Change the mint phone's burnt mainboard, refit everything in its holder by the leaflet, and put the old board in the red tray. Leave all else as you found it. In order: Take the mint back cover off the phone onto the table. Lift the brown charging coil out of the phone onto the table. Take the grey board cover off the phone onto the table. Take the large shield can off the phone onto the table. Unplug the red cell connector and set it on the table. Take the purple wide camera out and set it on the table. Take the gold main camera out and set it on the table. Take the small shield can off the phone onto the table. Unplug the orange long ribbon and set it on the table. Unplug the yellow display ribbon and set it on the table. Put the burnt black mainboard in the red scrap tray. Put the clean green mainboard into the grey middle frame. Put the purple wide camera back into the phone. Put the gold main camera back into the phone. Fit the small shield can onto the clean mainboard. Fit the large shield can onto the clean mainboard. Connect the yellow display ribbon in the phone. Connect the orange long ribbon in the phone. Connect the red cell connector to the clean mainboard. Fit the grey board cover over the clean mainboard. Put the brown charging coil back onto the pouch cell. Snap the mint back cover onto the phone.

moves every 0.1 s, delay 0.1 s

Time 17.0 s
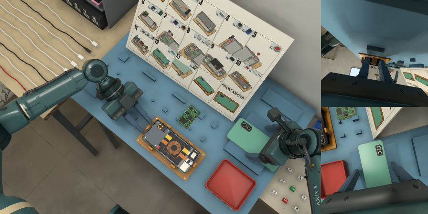C570 R569707300471593524562499578090e578651213 L489711312561558446567498574026e398671294

R463490492507500508500 L501485498506519501500
R457495492506499508500 L504486495506519501500
R456498492506499509500 L508489493506519501500
R456499491506500509500 L511493490506519500500
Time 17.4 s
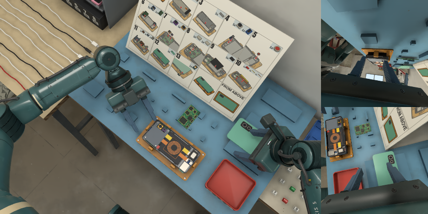C570 R553702297460585533562499579063e582656204 L490704311541565436587493549050e409669301

R455500491507500509500 L513497489506519500500
R455500491507500509500 L513500489506519501500
R456500492506500509500 L513501489506519501500
R458499492506500508500 L513501489506519501500
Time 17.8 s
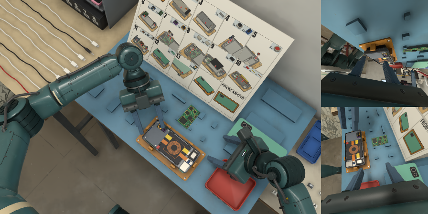C570 R534702293449576541562500578063e582662198 L496703306522571433597491522050e421669304

R462499492507500508500 L513500488506519501500e525488508
R469500493507500509500e493519489 L513500488506519500500e523481511
R478502495506500509500 L513500490506518500500e524483509
R487505497506499508500 L514501490506518501500e526485506
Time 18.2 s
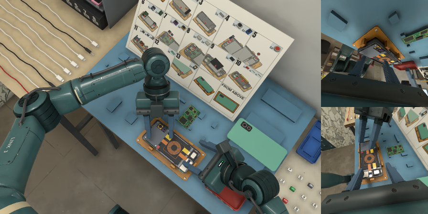C570 R519702290441565547562500578063e579670193 L501703302503577436599491493050e432663307

R495505499505499506500 L513501489506519501500e527486504
R499503500503500503500 L513500489506519500500e526484504
L511500491506519500500e525481504
L509501493506519500500e524480503
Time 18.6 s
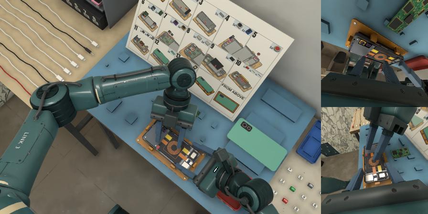C570 R517703289436558551562500578063e578673191 L507703297485582445594493465050e443656309

L506502495506519501500e521482501
L503502497506518501500e518484500
L501501499505514500500
L501500500503507500500
